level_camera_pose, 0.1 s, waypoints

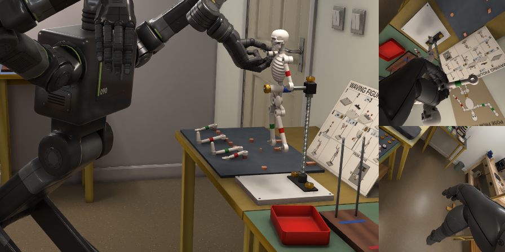R -123 190 1205, 0 100 0, 9 0 -100, 96, tips 15 -12 123, 21 106 124, 4 106 125, -13 107 122, -28 104 102. L 227 234 1725, 97 2 25, -1 -99 12, 12, tips 15 -33 124, 24 -58 125, 6 -61 125, -10 -43 56, -22 -42 51. Base. Camera 617, 1 25 97, 100 -3 0
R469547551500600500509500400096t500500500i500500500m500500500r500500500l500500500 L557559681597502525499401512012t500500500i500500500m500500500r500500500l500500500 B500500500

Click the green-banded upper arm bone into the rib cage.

R469547551500600500510500400096 L557559681597502525499401512001t502481493i497511496m500508497l501501501
